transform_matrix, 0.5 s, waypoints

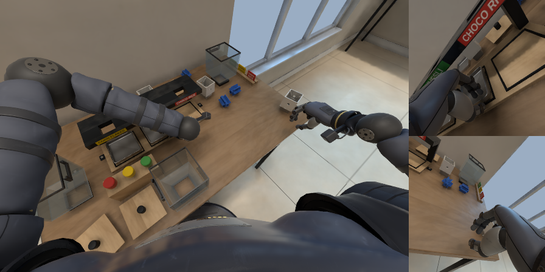R 400 -410 852, 25 4 -97, 95 16 26, 16, tips 15 31 124, 24 63 126, 7 62 125, -10 40 66, -22 39 59. L 488 84 772, 9 25 -96, -85 -49 -20, 16, tips 15 -31 124, 24 -62 125, 6 -62 125, -10 -40 65, -21 -39 59. Base. Camera 118 -11 1310, 52 -8 -85, -16 -99 0
right matrix: -0.169 0.953 0.253 0.400 0.986 0.163 0.045 -0.410 0.001 0.257 -0.966 0.852; gripper: 0.016; thumb: 0.015 0.031 0.124; index: 0.024 0.063 0.126; middle: 0.007 0.062 0.125; ring: -0.010 0.040 0.066; little: -0.022 0.039 0.059
left matrix: 0.521 -0.849 0.086 0.488 -0.836 -0.487 0.254 0.084 -0.174 -0.204 -0.963 0.772; gripper: 0.016; thumb: 0.015 -0.031 0.124; index: 0.024 -0.062 0.125; middle: 0.006 -0.062 0.125; ring: -0.010 -0.040 0.065; little: -0.021 -0.039 0.059
base: 0.000 0.000 0.000

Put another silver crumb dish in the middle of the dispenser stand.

right matrix: -0.169 0.953 0.253 0.400 0.986 0.163 0.044 -0.410 0.001 0.257 -0.966 0.852; little: -0.022 0.040 0.059
left matrix: 0.521 -0.849 0.087 0.476 -0.836 -0.487 0.254 0.078 -0.173 -0.205 -0.963 0.814; index: 0.024 -0.063 0.125
